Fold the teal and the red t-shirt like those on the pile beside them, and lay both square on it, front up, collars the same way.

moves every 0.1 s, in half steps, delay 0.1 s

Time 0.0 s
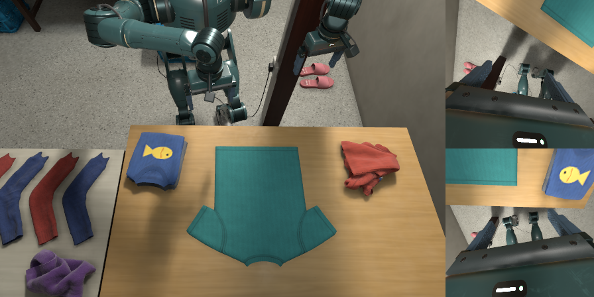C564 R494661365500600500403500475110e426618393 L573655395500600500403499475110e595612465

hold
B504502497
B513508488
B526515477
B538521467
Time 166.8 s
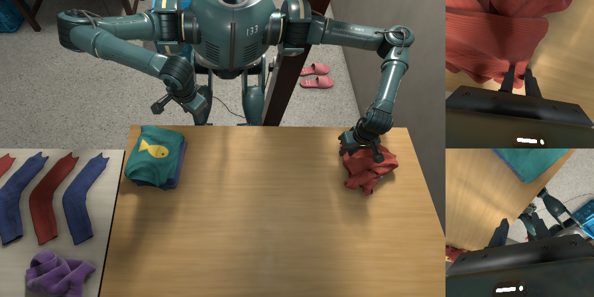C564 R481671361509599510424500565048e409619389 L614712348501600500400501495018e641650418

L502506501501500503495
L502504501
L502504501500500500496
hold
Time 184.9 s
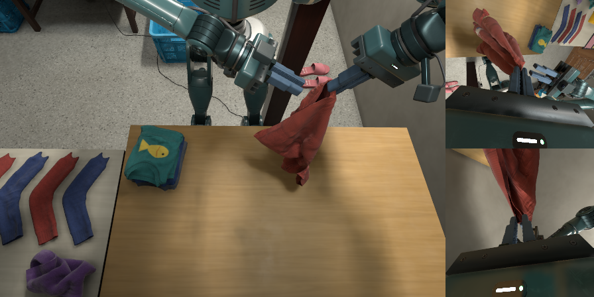C564 R543607337589531467534500594011e428565381 L556602333450586508414450505003e619583388

hold
hold
hold
hold
hold
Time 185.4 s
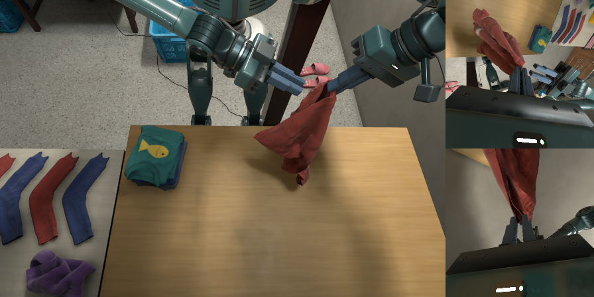C564 R543607337589531467534500594011e428565381 L556602333451586508413450505003e619583388

hold
L500500500500502500500
hold
hold
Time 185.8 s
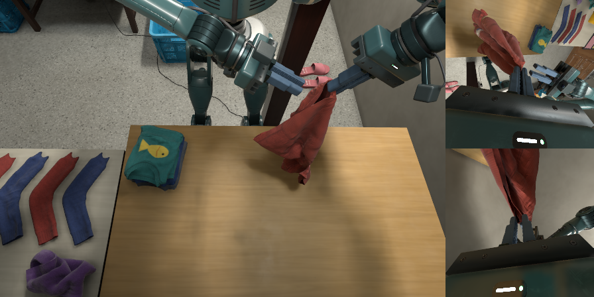C564 R543607337589531467534500594011e428565381 L556602333451586508414450505003e619583388

hold
R506500499
R509502497
R515504496
R516504494
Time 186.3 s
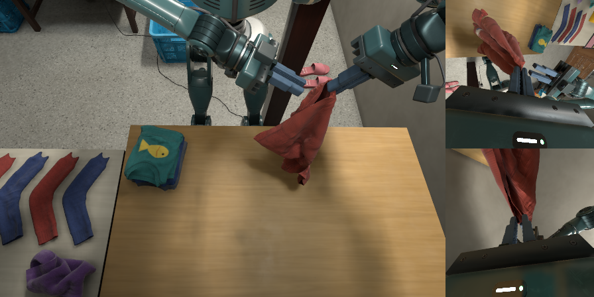C564 R544607336589531467534500594011e429565380 L556602333451586509414450505003e619583388

R517504492
R519504493
R519506493
R519504493501500498500
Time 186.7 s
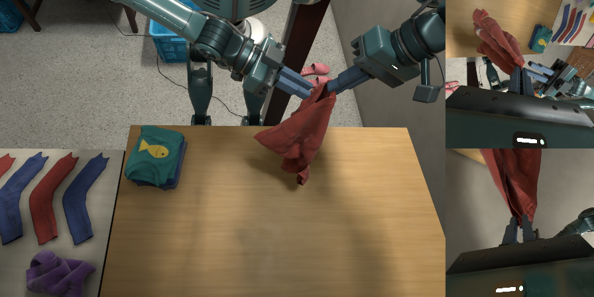C564 R548608335589531468534500594011e433565379 L556602333451587509414450505003e619583388

R518506495
R516506494
R513504495
R512504496
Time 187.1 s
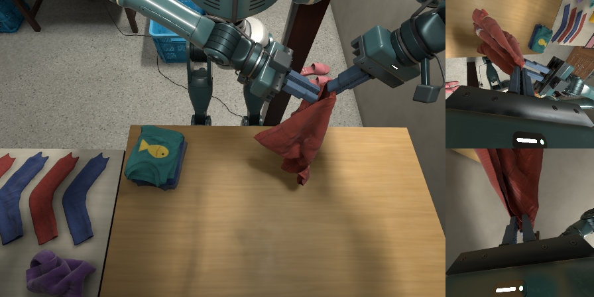C564 R551609334590530468534500594011e437567377 L556602333451587509414450505003e619583388

R507502497
hold
hold
hold
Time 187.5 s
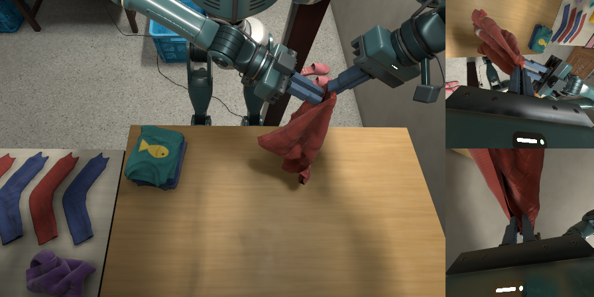C564 R553609333590530468534500594011e438567376 L556602333451587509414450505003e619583388

hold
hold
hold
hold
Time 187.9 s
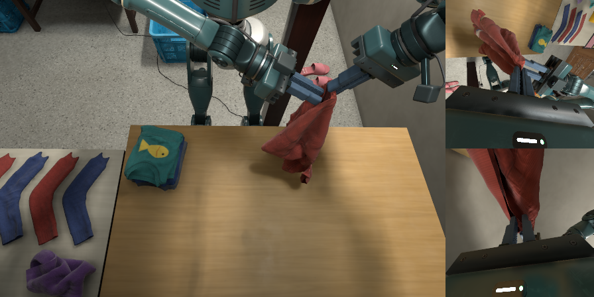C564 R553609333590530468534500594011e438567376 L556602333451586509414450505003e619583388

hold
hold
hold
hold
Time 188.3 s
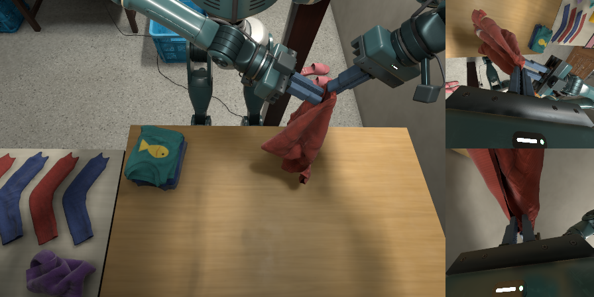C564 R553609333590530468534500594011e438567376 L556602333451586509414450505003e619583388

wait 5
R500500500499492502500
R502500501499484502500
R498500499501478503500 L498500499
R498498499501474503503
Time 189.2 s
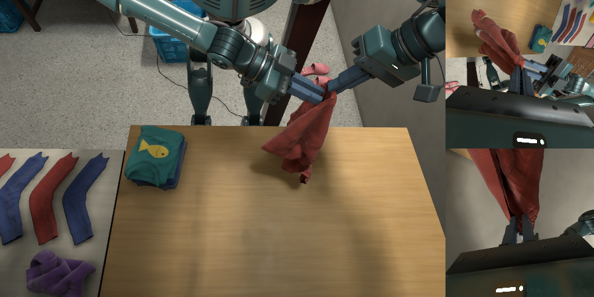C564 R553609333591531473529500596011e436573374 L556602334451586509414450505003e619583388

R498498499499472502503
R498498499499472502500
R499500502501470503500
R501500503501466503500
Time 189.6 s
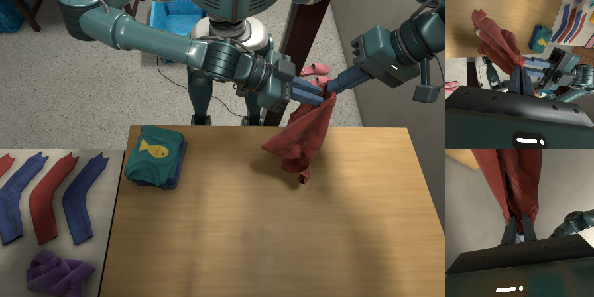C564 R553609333594533494506501600014e434595367 L556602333451587509414450505003e619583388

R500500500501466503500
R500500500501466503500
R499502502499466502500
R500502500499466502500
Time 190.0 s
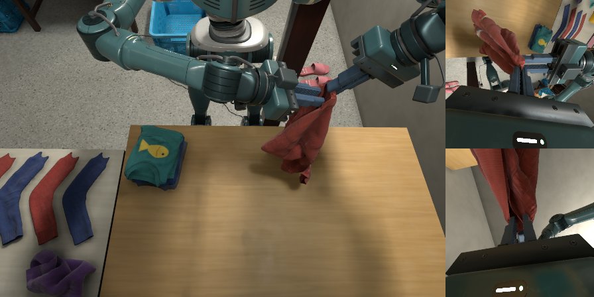C564 R552609333592535515484500599014e440601365 L556602333451587509414450505003e619583388

R500500500499468502500
R500500500499470502500
R500502500501472503500
R502502501501474503500
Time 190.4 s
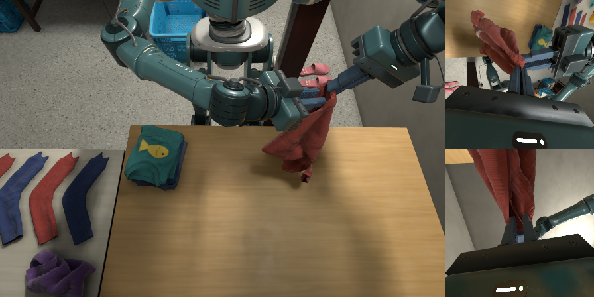C564 R552609333586536536461501592014e452603364 L556602333451587509413450505003e619583388

R506502506499480502500
R509504508499486502500
R506504506499492502500
hold
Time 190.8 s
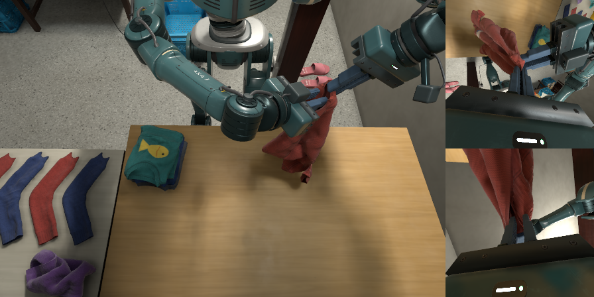C564 R553610334579537549447500585014e464602364 L556602333451587509414450505003e619583388

hold
hold
hold
hold
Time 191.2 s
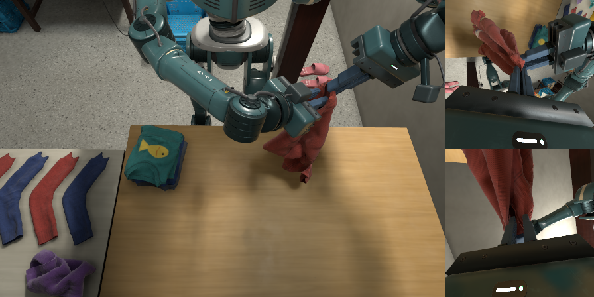C564 R553610334578538550446500584014e465602365 L556602333451587509414450505003e619583388

hold
hold
hold
hold
hold
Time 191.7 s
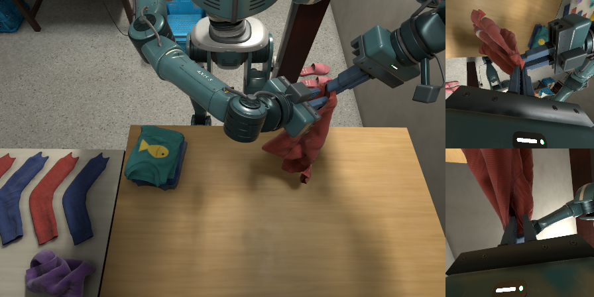C564 R553610334578538550446500584014e465602365 L556602333451587509414450505003e619583388

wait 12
R496498499499506502503
R488496499497512505506
R484494499497516508500
R484492502496518509504
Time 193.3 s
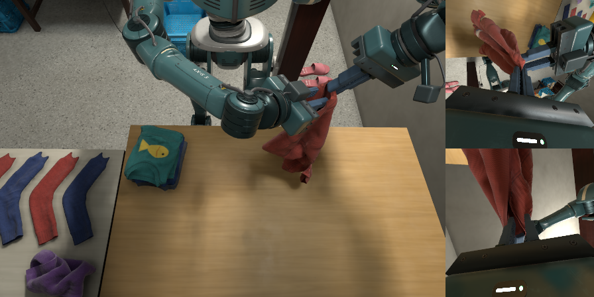C564 R552609334580541545451500587020e457601364 L556602333451586509414450505003e619583388

R489492502496520509500
R493492503496520509503
R496492502497520512500e464468507
R498490503497522512504e468460508
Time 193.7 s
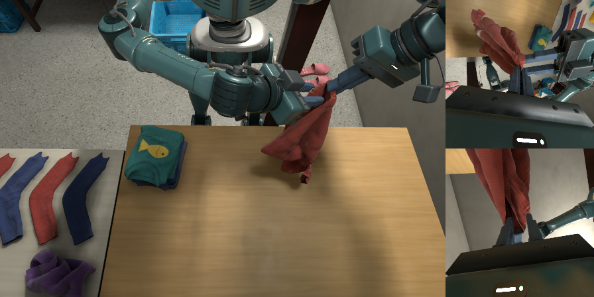C564 R550608334582548531464500593027e448596365 L556602333451586509414450505003e619583388

R501492506497522512500
R501494506497522512500
R501492506497520512500
R500492507498518511504
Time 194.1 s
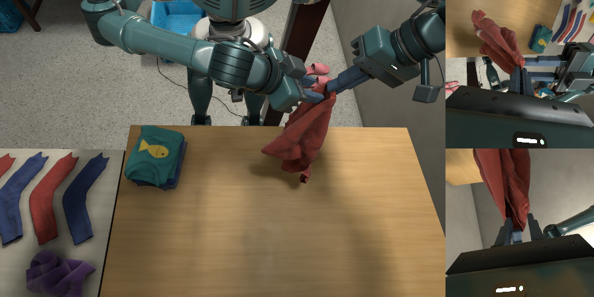C564 R550606335582555518478499598031e444590366 L556602333451586509414450505003e619583388

R500494507499516509500
R500496507499512509500
R502498504499508504500
R502500501
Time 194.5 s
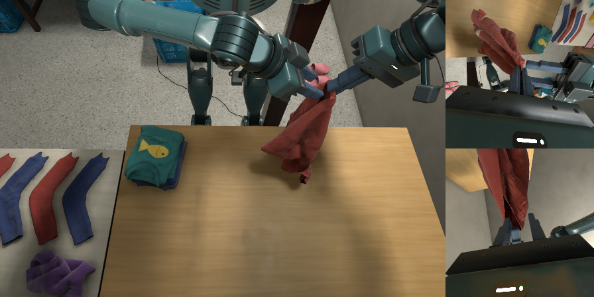C564 R550605337579561508490500600035e442583368 L556602333451586509414450505003e619583388

R498500499500500500500
hold
hold
R506502502
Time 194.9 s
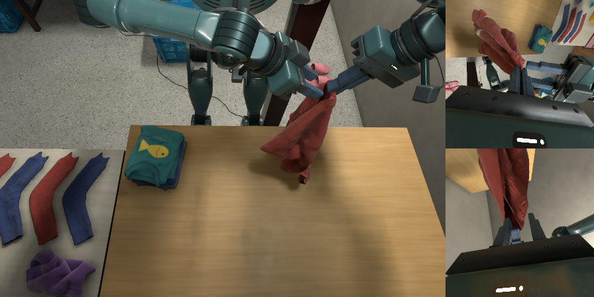C564 R550605337579561507492500600035e441582369 L556602333451587509414450505003e619583388

R511504502
R512506501
R512506501499500502500
R511506502
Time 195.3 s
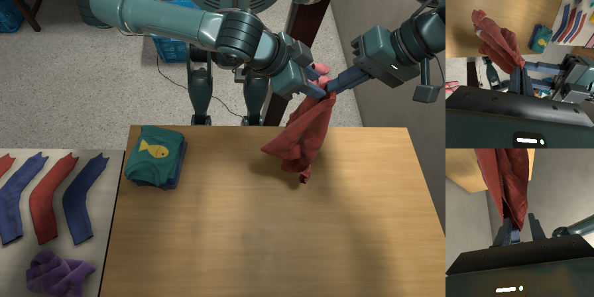C564 R552606337579561507491500600035e443582368 L556602333451587509414450505003e619583388

R511508502
R509510501
R507510500
R504510501
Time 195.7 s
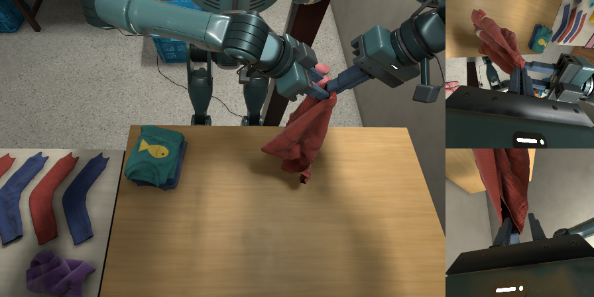C564 R554607337578562507491500600035e445582368 L556602333451587509414450505003e619583388

R503512499
R501512498
R500512500
R502510501
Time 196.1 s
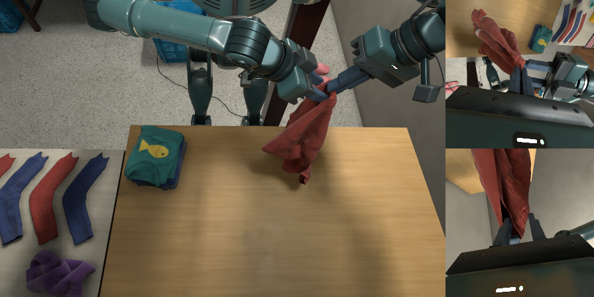C564 R555610337578562507491500600035e445584367 L556602333451587509414450505003e619583388

R500508500
R500506500
hold
hold
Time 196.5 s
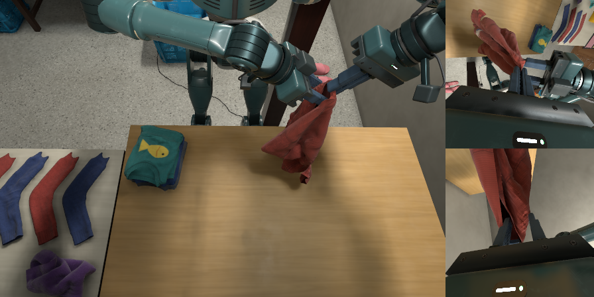C564 R555612337578562507491500600035e445585367 L556602333451587509414450505003e619583388

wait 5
R498502499
R497506501501500498500
R494510501501500496500
R494510501502500494500
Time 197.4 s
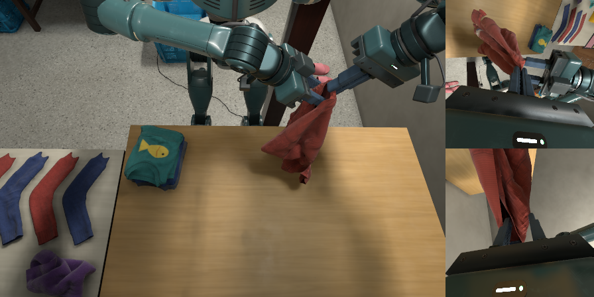C564 R554612337579561507491500600035e445585367 L556602333451586509414450505003e619583388

R494510501502500494500
R494512501499500494500
R492514502499500494500
R492512502502500494500
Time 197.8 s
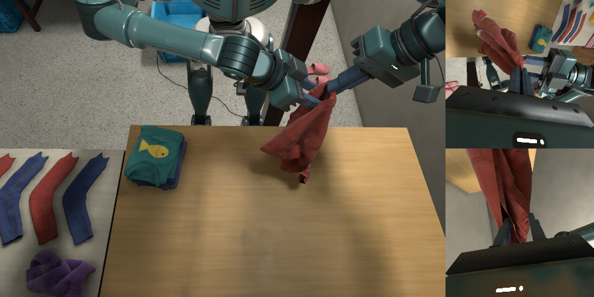C564 R553615338582558507491500600035e442588367 L556602333451586509414450505003e619583388

R493512500502500494500
R494512501501500496500
R496510499501500496500
R496508499
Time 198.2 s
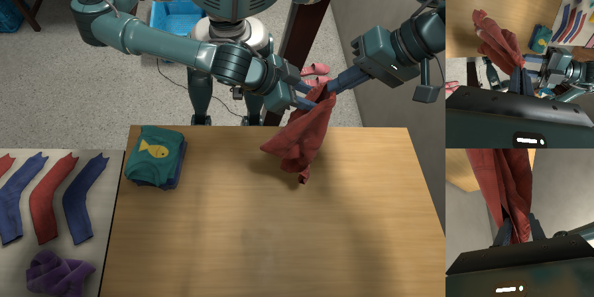C564 R552617338584554507492500600035e438592367 L556602333451586509414450505003e619583388

hold
hold
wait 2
R497504501
R494506501
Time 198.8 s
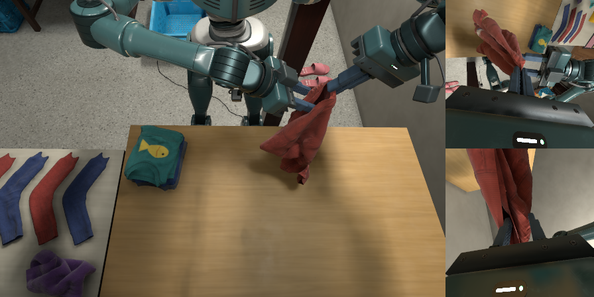C564 R551618338584553507492500600035e438593366 L556602333451586509414450505003e619583388

R493510503
R493510503499500497497
R493510500
R492510497499500497494
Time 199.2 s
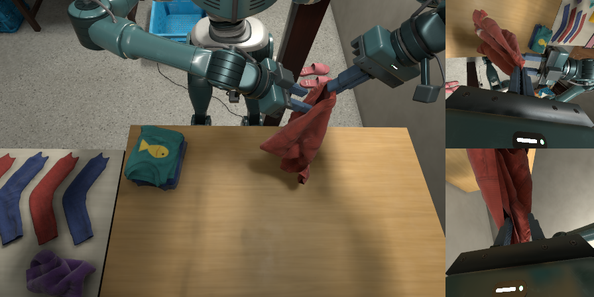C564 R550620338585552507492500600032e436594367 L556602333451586509414450505003e619583388

R494510498501500496500
R495508497502500494496
R496506495502500494500
R496504492499500494497
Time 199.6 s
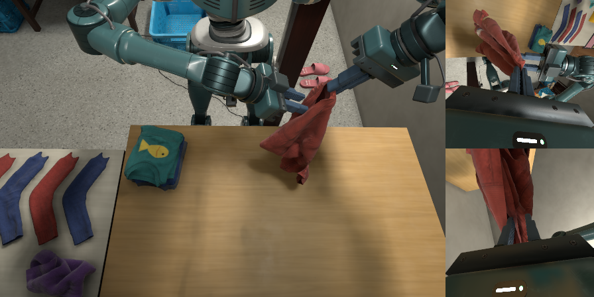C564 R548622337587550508492500600023e434597367 L556602333451586509414450505003e619583388

R497504493
R497504493501500496500
hold
hold
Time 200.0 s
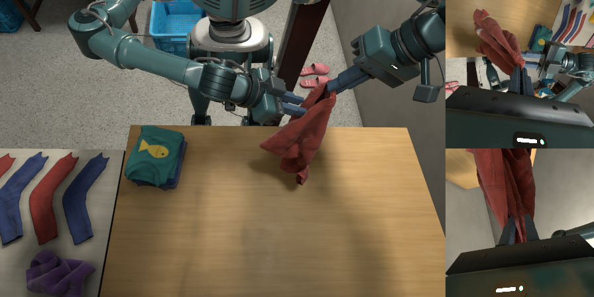C564 R548623336588547508491500600020e433601367 L556602333451586509414450505003e619583388

hold
hold
hold
hold
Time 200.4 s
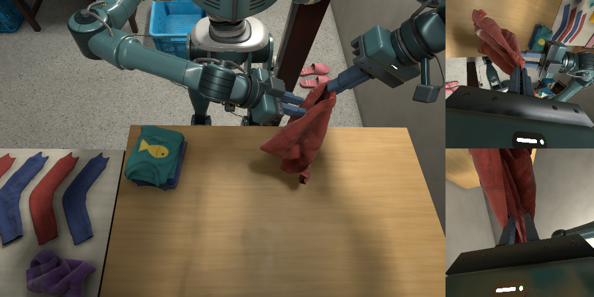C564 R548623336588547508491500600020e433601367 L556602333451586509414450505003e619583388

hold
R500500500500500500493
R501500498500500500488
R501500496
R501500496500500500489
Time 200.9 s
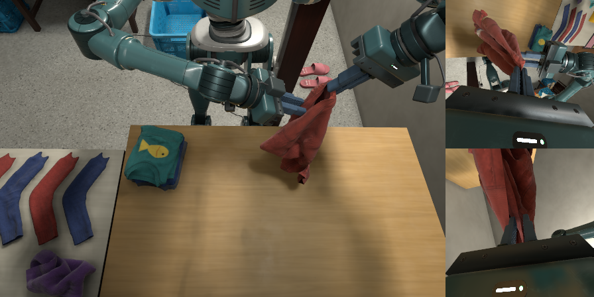C564 R548623336588547508491500600007e433601367 L556602333451587509414450505003e619583388

R501500496
hold
hold
hold
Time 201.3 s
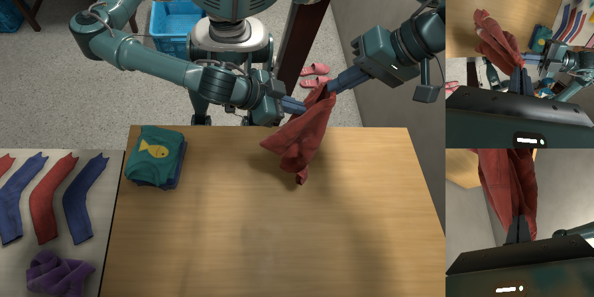C564 R548623335588547508491500600002e434601366 L556602333451586509414450505003e619583388

hold
hold
hold
hold
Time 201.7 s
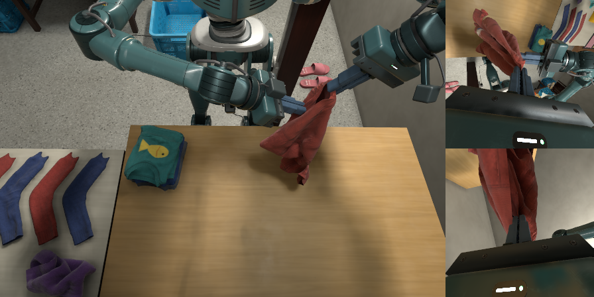C564 R548623335588547508491500600002e434601366 L556602333451586509414450505003e619583388

hold
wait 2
R489494498499498504500
R479490498500498507500 L500502500499498502500
R472484498499498509500 L500504500499498504500
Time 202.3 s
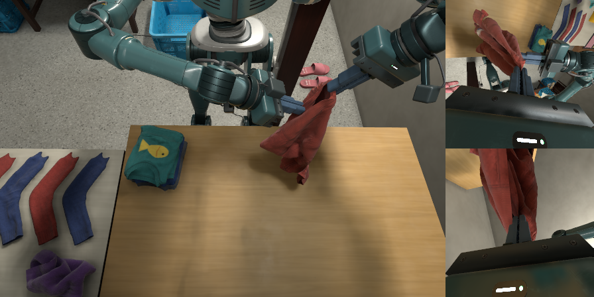C564 R547622335587548508491500600002e433601366 L556602333450586509414450505003e619583388

R471482500498498511500 L497506501498500506500
R471478500499498512500e490466508 L497506501497500505500
R474476499499496512500e496466507 L499508502497498505500
R479474498498496513500 L500508500498498506500
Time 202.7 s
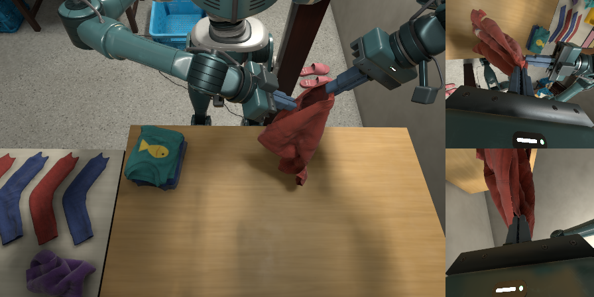C564 R540618335583555509489500599002e431595368 L555603333447585507415447505003e621585389

R488472499498496513500 L498508499498500506500
R493470500498496513500 L498510499498500506500
R493466500497496515500 L497510501497498505500
R496466499497498515500 L497512501
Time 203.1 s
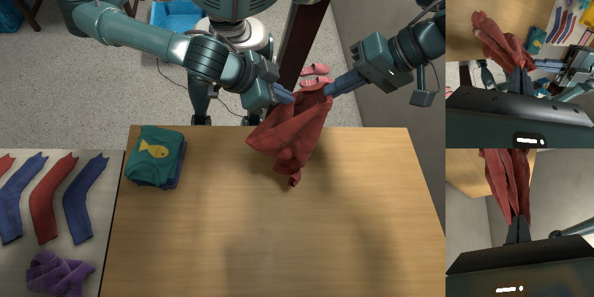C564 R537612335577563511486500599002e432588369 L555606333443582505418443505003e623587390

R497466501498498513500 L497512501
R497468501498496513500 L498514499
R496468499499496512500 L498514499
R497470501498498511500 L497512501
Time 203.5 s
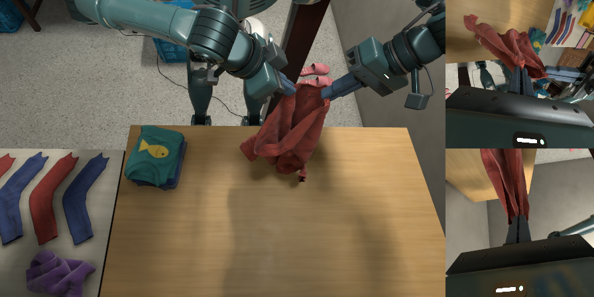C564 R537604335570571511484500599002e437581370 L554608333443582504418443505003e624588391

R497474501499498509500 L497510501
R500484500
hold
hold
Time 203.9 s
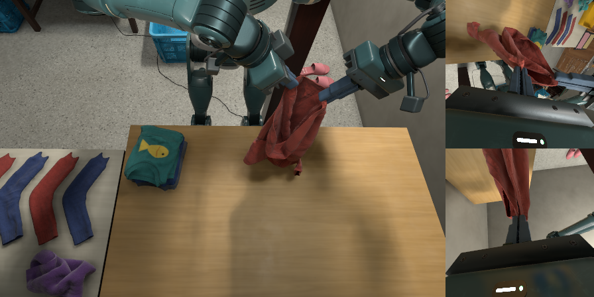C564 R536600335566574512483500598002e441577371 L554610333443582504418443505003e624589391

hold
hold
hold
hold
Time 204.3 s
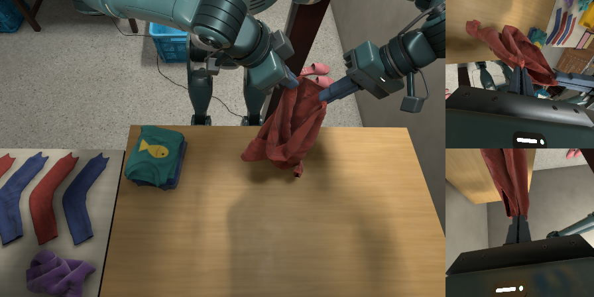C564 R536600335566574512483500598002e441577371 L554610333443582504418443505003e624589391

hold
hold
hold
hold
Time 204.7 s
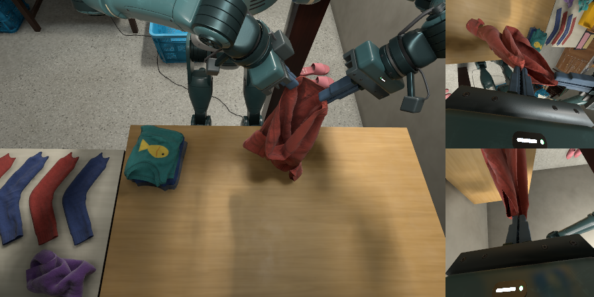C564 R536600335566574512483500598002e441577370 L554610333443582504418443505003e624589391

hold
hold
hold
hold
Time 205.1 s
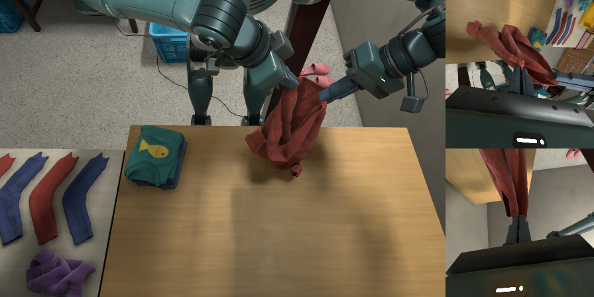C564 R536600335566574512483500598002e441577370 L554610333443582504418443505003e624589391

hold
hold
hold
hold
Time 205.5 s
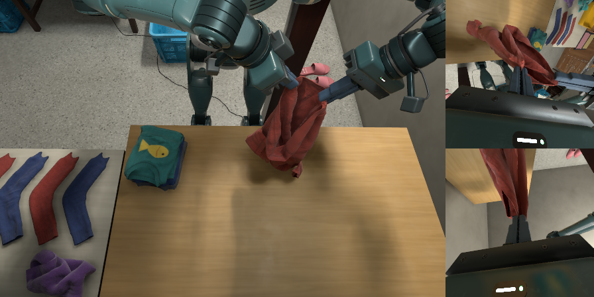C564 R536600335566574512483500598002e441577370 L554610333443582504418443505003e624589391

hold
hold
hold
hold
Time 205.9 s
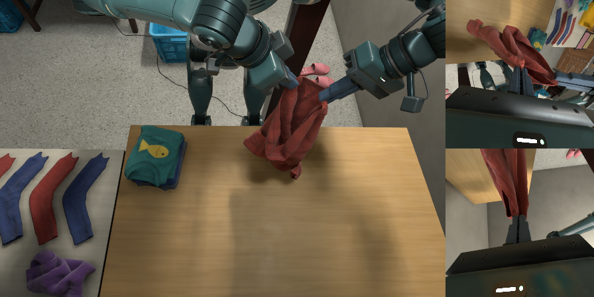C564 R536600335566574512483500598002e441577370 L554610333443582504418443505003e624589391

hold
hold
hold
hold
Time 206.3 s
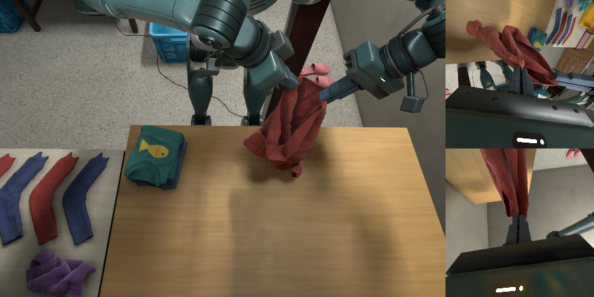C564 R536600335566574512483500598002e441577370 L554610333443582504418443505003e624589391

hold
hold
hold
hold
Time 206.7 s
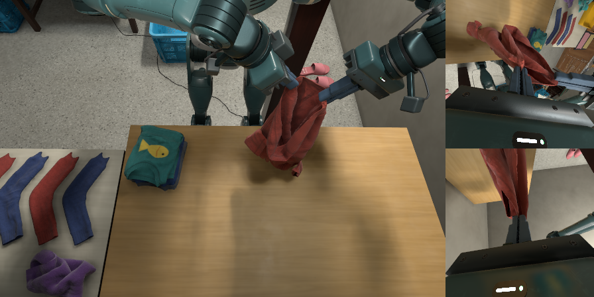C564 R536600335566574512483500598002e441577370 L554610333443582504418443505003e624589391

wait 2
L500500500500500500505
hold
L500500500500500500504
hold
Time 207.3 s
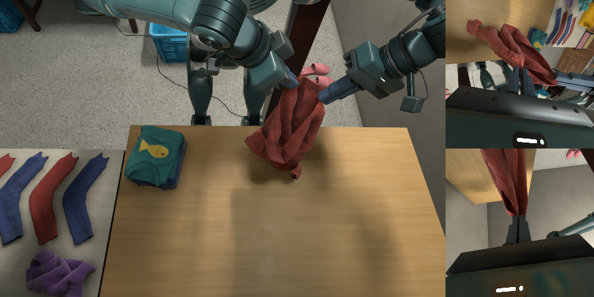C564 R536600335566574512483500598002e441577370 L554610333443582504418443505008e624589391

R499500502497500501500 L500500500500500500504
hold
hold
L500500500502500501500
